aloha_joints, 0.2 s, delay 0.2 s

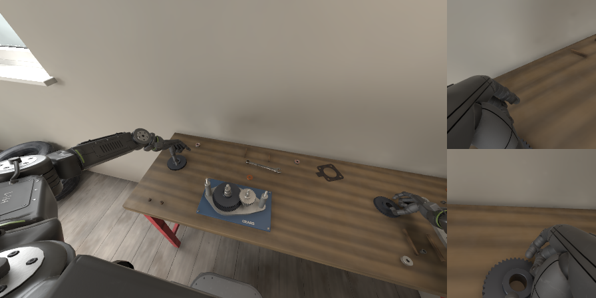R joints 46 72 -75 60 137 -21 -11, 537 -546 850, 26 46 -85, 87 -49 0, 30, tips 13 10 91, 13 70 92, 5 37 62, -8 34 55, -18 33 50. L joints 58 65 -80 79 123 -34 -15, 551 311 884, -10 -51 -85, -98 21 0, 59, tips 12 11 103, 13 -86 105, 5 -36 65, -9 -34 56, -18 -33 50. Torso joints 755. Base. Camera 132 18 1426, 67 16 -72, 23 -97 0
[1.018, 1.130, -1.396, 1.385, 2.148, -0.593, -0.257, 0.74, 0.012, 0.011, 0.103, 0.013, -0.086, 0.105, 0.005, -0.036, 0.065, -0.009, -0.034, 0.056, -0.018, -0.033, 0.050, 0.802, 1.261, -1.301, 1.047, 2.396, -0.363, -0.192, 0.38, 0.013, 0.010, 0.091, 0.013, 0.070, 0.092, 0.005, 0.037, 0.062, -0.008, 0.034, 0.055, -0.018, 0.033, 0.050, 0.755, 0.000, 0.000, 0.000]

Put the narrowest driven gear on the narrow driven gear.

[1.018, 1.130, -1.396, 1.385, 2.148, -0.593, -0.257, 0.73, 0.013, 0.011, 0.103, 0.013, -0.089, 0.104, 0.005, -0.036, 0.062, -0.009, -0.034, 0.056, -0.018, -0.033, 0.049, 0.773, 1.243, -1.275, 1.019, 2.423, -0.367, -0.233, 0.38, 0.014, 0.009, 0.091, 0.013, 0.069, 0.092, 0.005, 0.037, 0.062, -0.008, 0.034, 0.055, -0.018, 0.033, 0.049, 0.755, 0.000, 0.000, 0.000]
